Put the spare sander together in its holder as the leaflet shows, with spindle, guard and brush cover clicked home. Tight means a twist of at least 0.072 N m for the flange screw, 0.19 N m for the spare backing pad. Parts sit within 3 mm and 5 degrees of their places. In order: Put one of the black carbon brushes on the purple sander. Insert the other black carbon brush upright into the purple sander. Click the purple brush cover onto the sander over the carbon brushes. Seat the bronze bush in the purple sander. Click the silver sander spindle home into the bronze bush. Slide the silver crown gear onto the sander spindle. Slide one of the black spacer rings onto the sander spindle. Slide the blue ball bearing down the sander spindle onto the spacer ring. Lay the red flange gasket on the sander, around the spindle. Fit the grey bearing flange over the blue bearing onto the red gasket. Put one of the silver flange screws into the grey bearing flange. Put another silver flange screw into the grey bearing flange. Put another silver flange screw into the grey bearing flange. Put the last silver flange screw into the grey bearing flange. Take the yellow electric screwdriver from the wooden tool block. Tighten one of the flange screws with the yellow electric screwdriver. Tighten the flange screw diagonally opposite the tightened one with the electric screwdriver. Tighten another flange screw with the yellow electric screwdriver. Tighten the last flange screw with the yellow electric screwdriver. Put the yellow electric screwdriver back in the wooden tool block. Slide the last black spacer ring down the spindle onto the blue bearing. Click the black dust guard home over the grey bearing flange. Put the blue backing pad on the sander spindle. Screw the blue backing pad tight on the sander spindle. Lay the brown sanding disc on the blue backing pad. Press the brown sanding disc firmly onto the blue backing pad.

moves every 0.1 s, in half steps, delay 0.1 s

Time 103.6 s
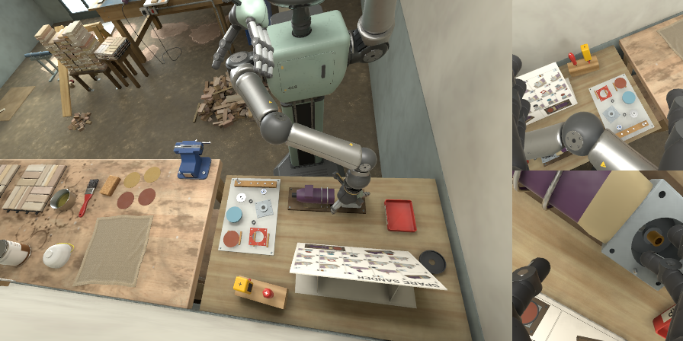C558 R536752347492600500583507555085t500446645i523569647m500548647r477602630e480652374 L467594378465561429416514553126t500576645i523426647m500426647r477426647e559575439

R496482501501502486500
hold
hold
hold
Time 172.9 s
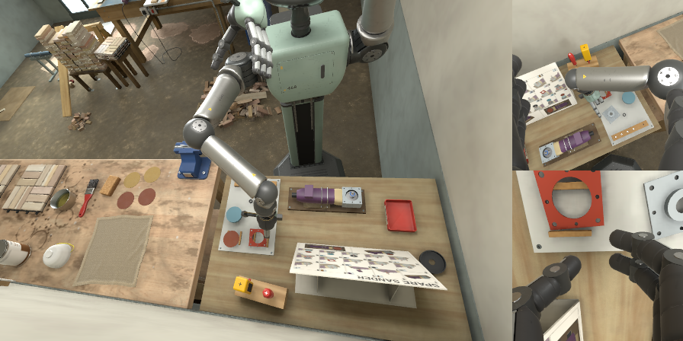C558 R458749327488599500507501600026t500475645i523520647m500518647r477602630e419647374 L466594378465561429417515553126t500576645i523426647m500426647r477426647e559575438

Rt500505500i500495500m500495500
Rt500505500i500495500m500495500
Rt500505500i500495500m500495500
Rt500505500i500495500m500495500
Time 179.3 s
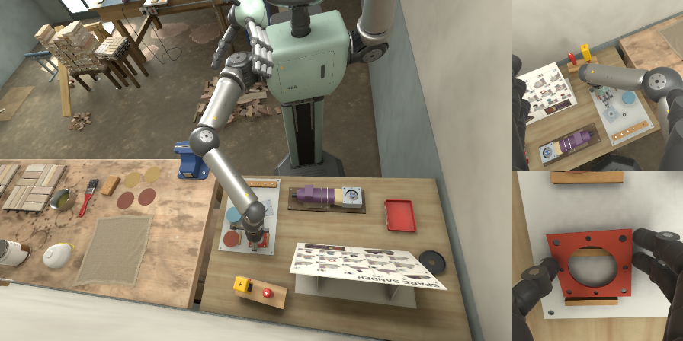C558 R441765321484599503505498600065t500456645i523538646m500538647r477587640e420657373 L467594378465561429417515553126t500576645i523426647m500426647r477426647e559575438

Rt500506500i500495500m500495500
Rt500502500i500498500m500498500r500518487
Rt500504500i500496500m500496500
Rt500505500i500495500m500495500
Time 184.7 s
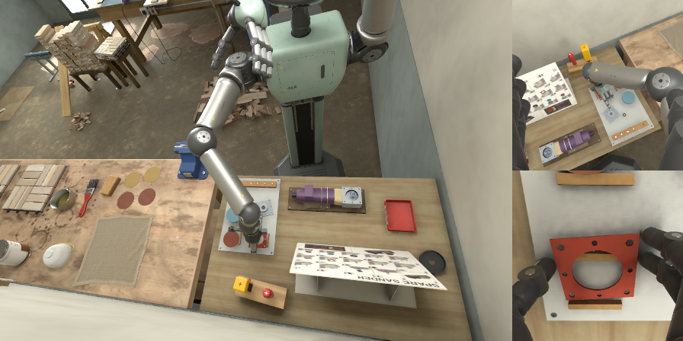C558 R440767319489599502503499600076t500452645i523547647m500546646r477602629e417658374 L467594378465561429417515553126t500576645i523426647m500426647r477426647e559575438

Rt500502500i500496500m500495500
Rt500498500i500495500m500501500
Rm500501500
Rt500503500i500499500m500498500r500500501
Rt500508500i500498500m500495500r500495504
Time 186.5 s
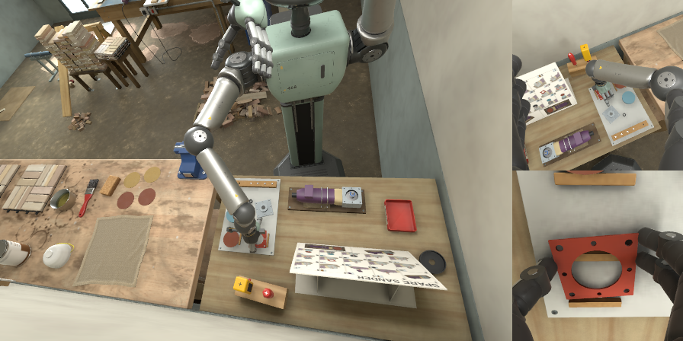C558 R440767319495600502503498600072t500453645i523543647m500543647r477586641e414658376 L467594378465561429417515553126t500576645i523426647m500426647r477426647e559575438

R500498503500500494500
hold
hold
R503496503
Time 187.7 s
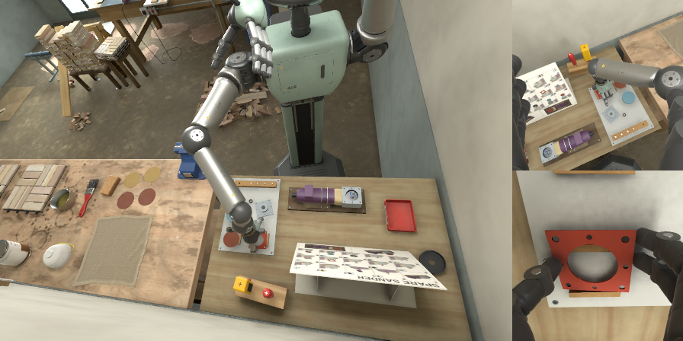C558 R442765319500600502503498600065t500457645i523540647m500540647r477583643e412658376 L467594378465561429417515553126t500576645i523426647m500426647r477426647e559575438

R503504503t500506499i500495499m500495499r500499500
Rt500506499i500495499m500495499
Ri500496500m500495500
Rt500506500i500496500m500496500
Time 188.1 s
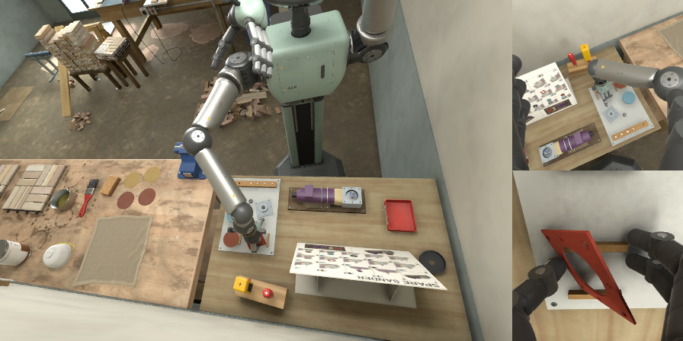C558 R442767319500600502503498600053t500462644i523534646m500533646r477582643e413659376 L467594378465561429416515553126t500576645i523426647m500426647r477426647e559575438

Rt500505500i500496500m500496500
R501498501t500505500i500496500m500496500
Rt500505500i500496500m500496500
Rt500505500m500496500
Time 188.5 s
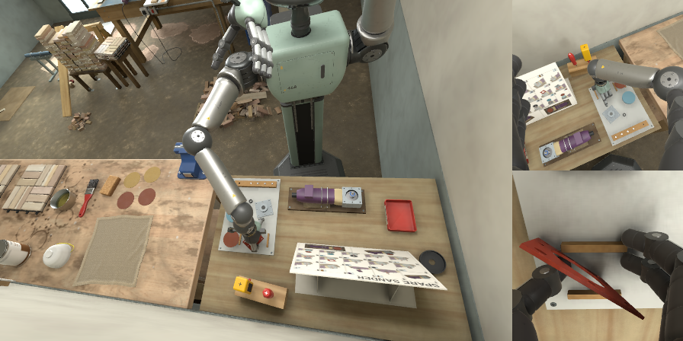C558 R442767319500600502503498600044t500466644i523529646m500528646r477582643e413659376 L467594378465561429417515553126t500576645i523426647m500426647r477426647e559575438

Rt500505500i500497500m500497500
Rt500505500i500497500m500497500
R503498506t500502500i500499500m500499500r500503499
R503498509t500497500i500505500m500505500r500510495
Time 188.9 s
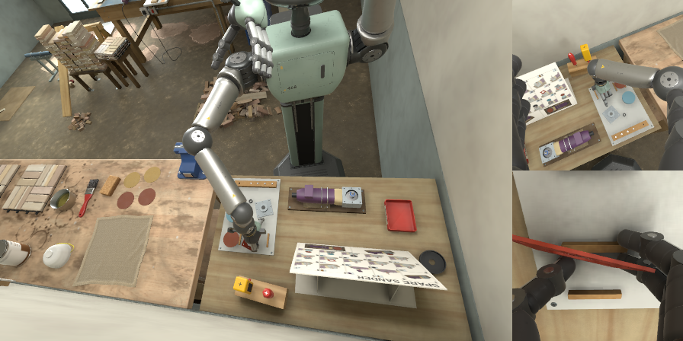C558 R442767319500600502503498600037t500471644i523526646m500525646r477582643e413659376 L467594378465561429417515553126t500576645i523426647m500426647r477426647e559575438

R503496509t500492500i500510500m500510500r500518489
R501496510t500491500i500510500m500511500r500516489
R501496510
R503496509r500505495
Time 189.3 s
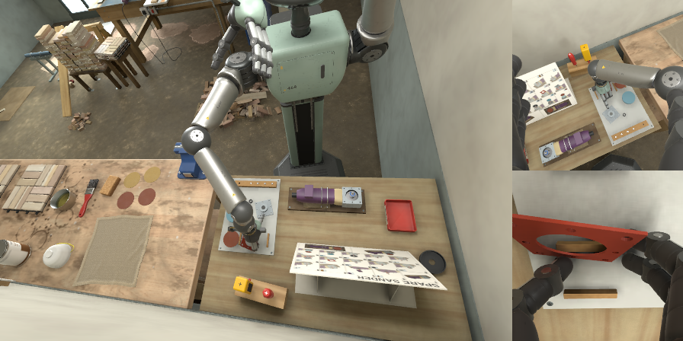C558 R443767321500600502503498600048t500466644i523533646m500532646r477597634e412658377 L467594378465561429417515553126t500576645i523426647m500426647r477426647e559575438

R503494509
Rr500502498
R501496504r500504496
R503494503r500504496
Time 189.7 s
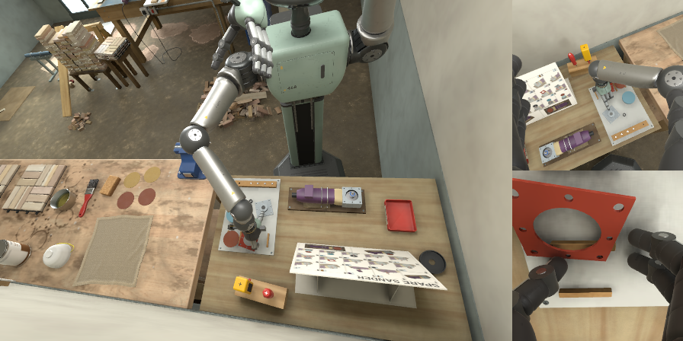C558 R443766322500600502503498600056t500462644i523535646m500536646r477599632e410658377 L467594378465561429417515553126t500576645i523426647m500426647r477426647e559575438

hold
R503494503r500504496
Rr500504496
R500494503r500504496
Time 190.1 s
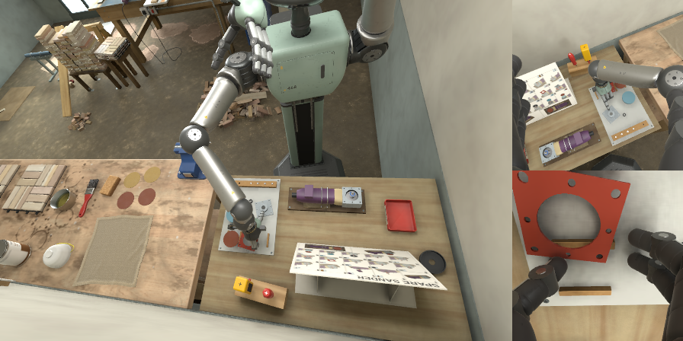C558 R443765322500600502503498600056t500462644i523535646m500536646r477599632e410657377 L467594378465561429417515553126t500576645i523426647m500426647r477426647e559575438

R500494503
R501492501
R503488503
R503484503
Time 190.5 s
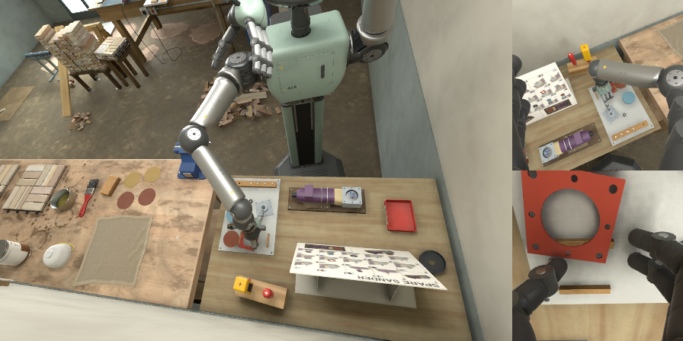C558 R443764322500600502503498600056t500462644i523535646m500536646r477599632e410657378 L467594378465561429417515553126t500576645i523426647m500426647r477426647e559575438

R501480501r500504496
R501476501
R501478501
R503482503
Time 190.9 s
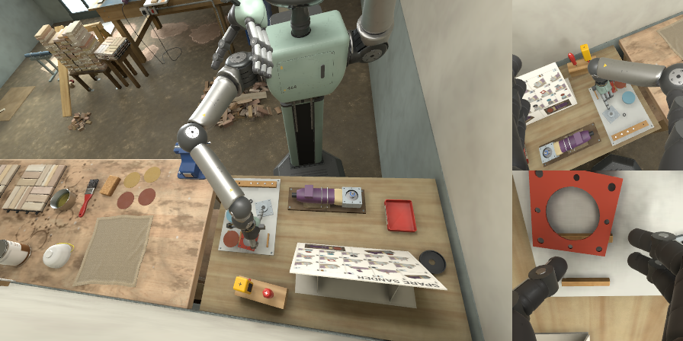C558 R443761322500600502503498600056t500462644i523535646m500536646r477599633e409655378 L467594378465561429417515553126t500576645i523426647m500426647r477426647e559575438

R503488503r500504496
R501492501
R501496501
hold
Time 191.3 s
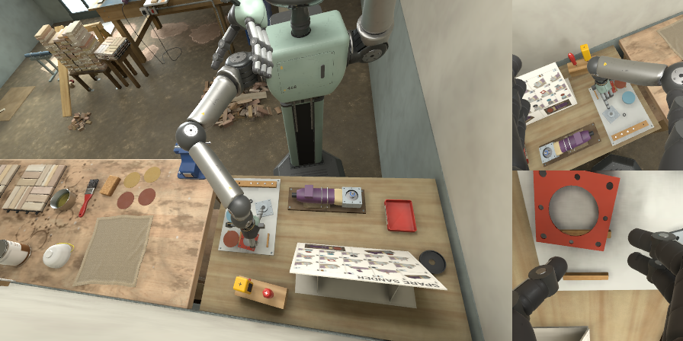C558 R443758322500600502503498600056t500462644i523535646m500536646r477598633e409654378 L467594378465561429417515553126t500576645i523426647m500426647r477426647e559575438

hold
Rt500497501i500504501m500504501r500502498
Rt500486504i500514503m500514503r500494504
Rt500474504i500527503m500523503r500486509
Rt500470501i500529501m500532500r500480511
Rt500473497i500526497m500523498r500487506
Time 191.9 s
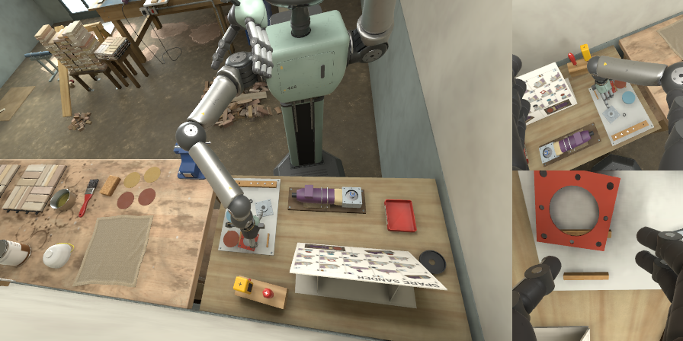C558 R443758322500600502503498600078t500451648i523548649m500548649r477590639e409654378 L467594378465561429417515553126t500576645i523426647m500426647r477426647e559575438

Ri500515497m500517497
Rt500490497r500500499
Rr500498499
Rt500499500i500500499m500500499r500497501
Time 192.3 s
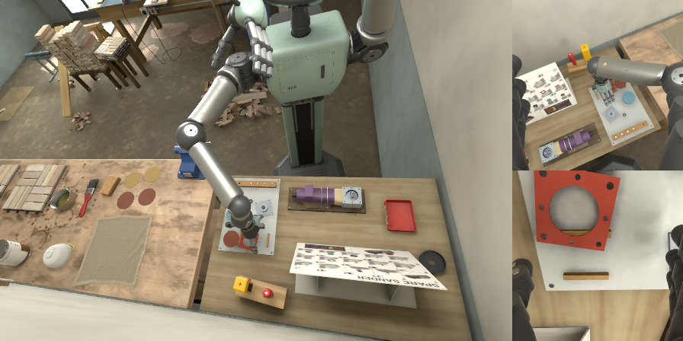C558 R443758322500600502503498600126t500428646i523572647m500571647r477576646e409654378 L467594378465561429417515553126t500576645i523426647m500426647r477426647e559575438

R497496500500502500500t500503500i500496500m500495500r500494501
R490494498500506500500t500508500i500493500m500492500r500492500
R483496497499512501500t500510500i500490500m500490500r500490500
R477500496499516501500t500510500i500489500m500490500r500489500
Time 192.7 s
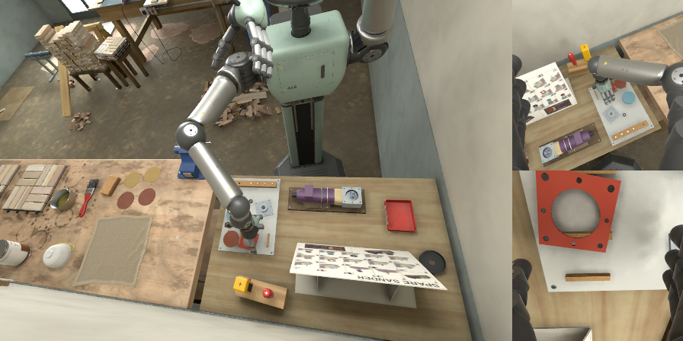C558 R442758322500600502505498600123t500428646i523570647m500569647r477570647e408654378 L467594378465561429417515553126t500576645i523426647m500426647r477426647e559575438

R476504498500518500500t500508500i500495500m500496500r500495500
R476506498499520499500t500506500i500496500m500496500r500496500
R480508496499518501500t500502500i500501500m500500499r500501500
R482508498499516501500t500498500i500497500m500497500r500498500
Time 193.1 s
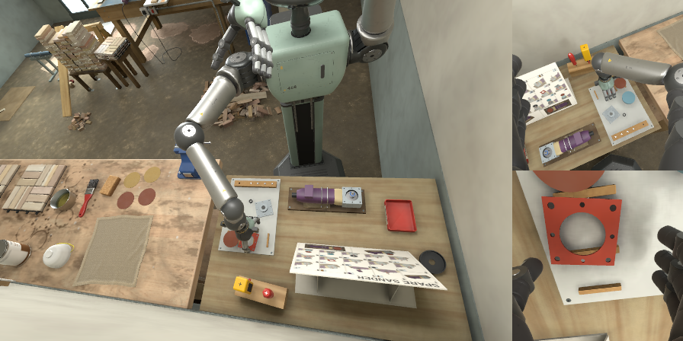C558 R437759320501600502516498599105t500438646i523561647m500561647r477561647e406655380 L467594378465561429417515553126t500576645i523426647m500426647r477426647e559575438

R489508500499510501500t500497499i500499500m500499500
R493508501499506501500t500501499i500497500m500498500r500496500
R499504501500504500500t500501499i500499500r500501500
R501500501t500505500i500498500m500496500r500499500
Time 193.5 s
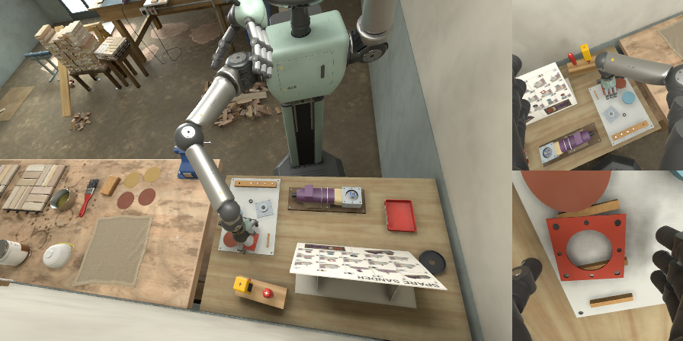C558 R433761319500600501527499596104t500437645i523559647m500559647r477559647e406657380 L467594378465561429417515553126t500576645i523426647m500426647r477426647e559575438

Rt500501500i500499500m500499500r500499500
Rt500501500m500499500r500499500
Rt500499500m500501500
R503504503t500500499i500501500m500502500
R503510503t500501500i500500499m500501500r500499500
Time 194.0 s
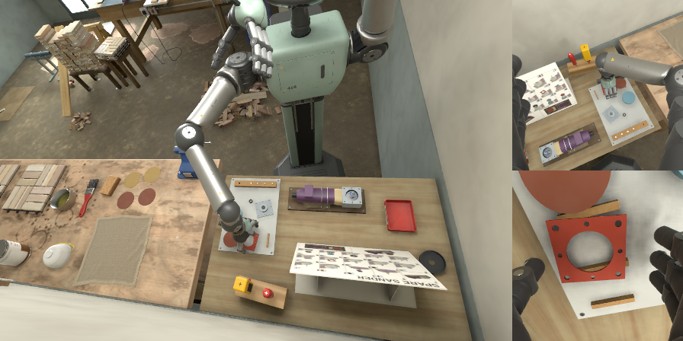C558 R433762319500600501528499596099t500440645i523558647m500557646r477558647e406657380 L467594378465561429417515553126t500576645i523426647m500426647r477426647e559575438

R501516501i500499500
R500516503i500499500
R501512504
R503508503
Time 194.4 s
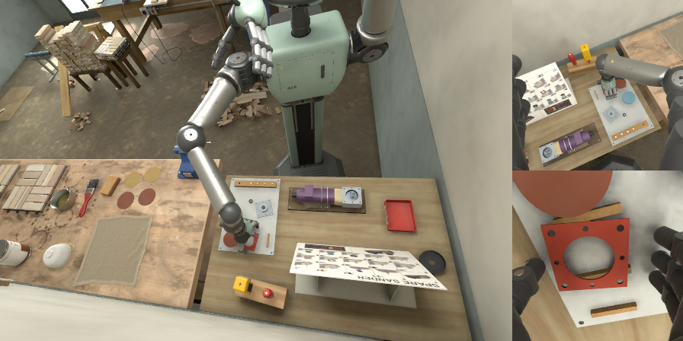C558 R433765319500600501528499596099t500441645i523557646m500557647r477558647e406659379 L467594378465561429417515553126t500576645i523426647m500426647r477426647e559575438

R501504501
Ri500501500
hold
R503498503
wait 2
R501498504t500502500i500498500m500497500r500498500
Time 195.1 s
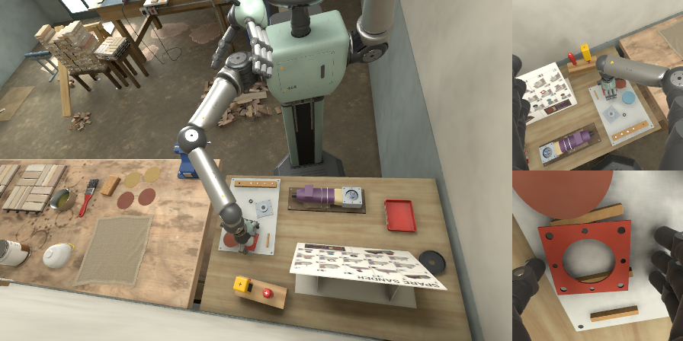C558 R433767319500600501528499596099t500441645i523558647m500557647r477558647e407660379 L467594378465561429417515553126t500576645i523426647m500426647r477426647e559575438

Rt500505500i500495500m500495500r500496500
R501498504m500495500r500496500
Ri500495500m500495500r500496500
R503498503i500495500m500495500r500495500
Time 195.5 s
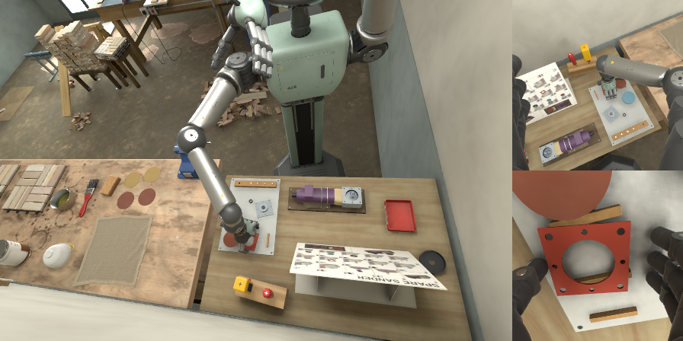C558 R433767320500600501528499596092t500444645i523554647m500554646r477555647e406660379 L467594378465561429417515553126t500576645i523426647m500426647r477426647e559575438

Rt500502500i500495500m500495500
Rt500503500i500495500m500495500r500495500
Rt500504500i500495500m500495500r500495500
Rt500504500i500495500m500495500r500495500
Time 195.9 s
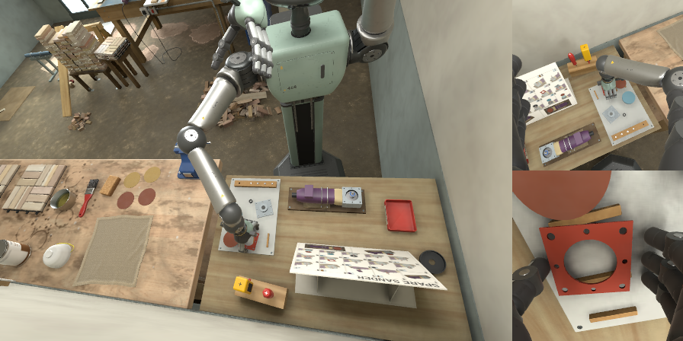C558 R433767320500600501528499596085t500446645i523549647m500548646r477550647e406660379 L467594378465561429417515553126t500576645i523426647m500426647r477426647e559575438

Rt500504500i500495500m500495500r500495500
Rt500504500i500495500m500495500r500495500
Rt500505500i500495500m500495500r500495500
Rt500505500i500495500m500495500r500495500
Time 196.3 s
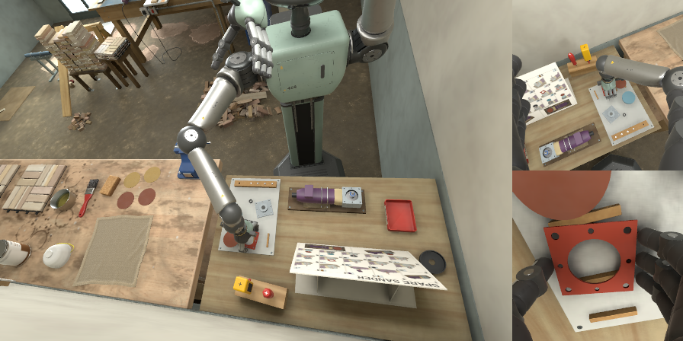C558 R433767320500600501528499596076t500449645i523543646m500543646r477545647e406660379 L467594378465561429417515553126t500576645i523426647m500426647r477426647e559575438

Rt500500499i500495500m500499500r500495500
Ri500501500r500495500
Rt500504500i500499500m500499500r500499500
Rt500509501i500498500m500497500
hold
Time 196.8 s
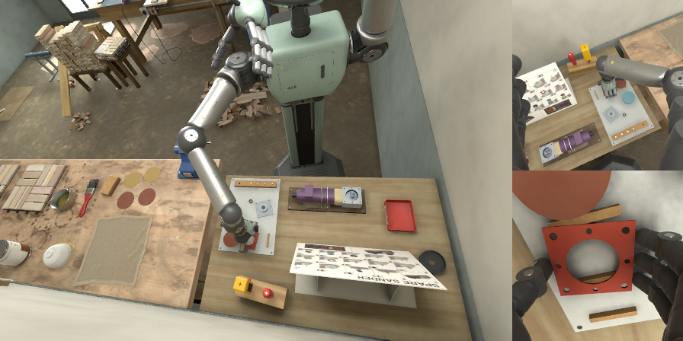C558 R433767320500600501528499596075t500449644i523541647m500541646r477540647e406660379 L467594378465561429417515553126t500576645i523426647m500426647r477426647e559575438

Rt500508500i500496500m500496500r500498500
Rr500496500
Rm500495500
R503496503
R503494503
R501492501
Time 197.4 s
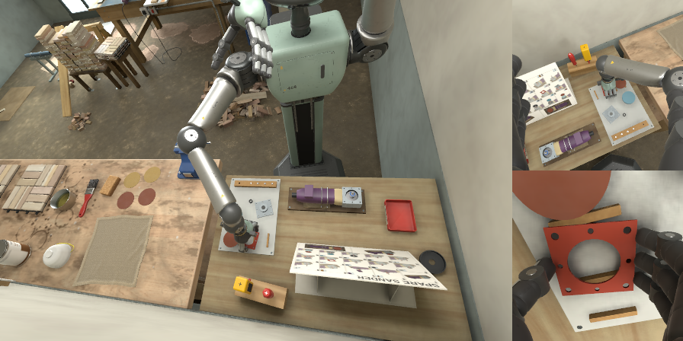C558 R433767320500600501528499596072t500451645i523541647m500541647r477541647e406660379 L467594378465561429417515553126t500576645i523426647m500426647r477426647e559575438

R501492501
R500490503
R501486504
hold
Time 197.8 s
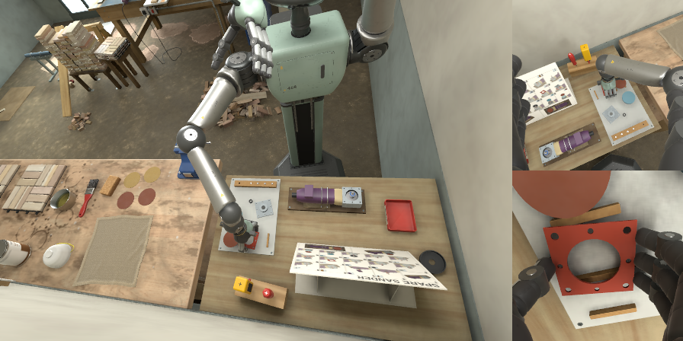C558 R433765320500600501528499596072t500451645i523541647m500541647r477541647e406659380 L467594378465561429417515553126t500576645i523426647m500426647r477426647e559575438

hold
hold
R506476500
R515454502
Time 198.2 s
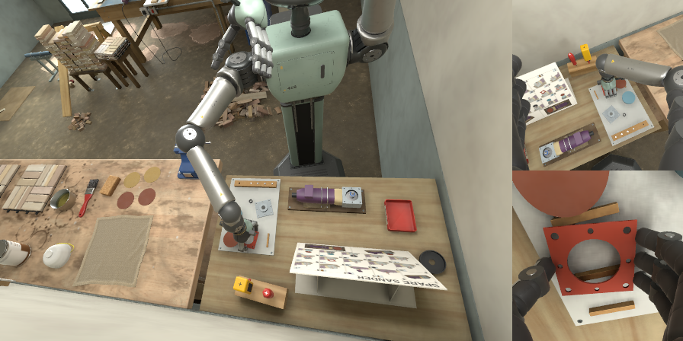C558 R433764320500600501528499596072t500451645i523541647m500541647r477541647e406659380 L467594378465561429417515553126t500576645i523426647m500426647r477426647e559575438

R545444502499498499500
R576448506500496500500e532472484
R600454508e549474476
R610462510501498501500
